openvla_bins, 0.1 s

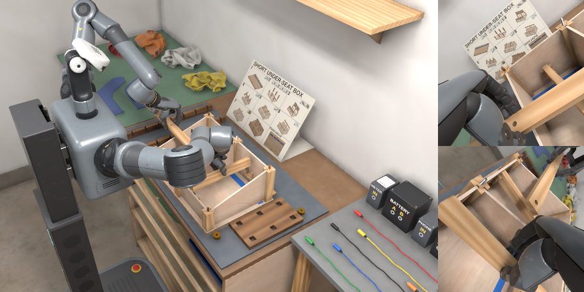R 8 89 1555, 35 74 57, -52 -35 78, 13, tips 17 32 123, 25 61 124, 6 62 124, -14 43 56. L -181 -91 1710, 6 74 67, -80 43 -41, 28, tips 15 -14 124, 24 -58 126, 6 -59 126, -12 -33 68. Base. Camera 1196, 1 -78 -62

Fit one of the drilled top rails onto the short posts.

130 129 129 128 129 127 0 128 128 128 128 128 128 128 128 128 128 128 128 128 128 128 128 128 128 33 128 128 128 128 128 128 128 128 128 128 128 128 128 128 128
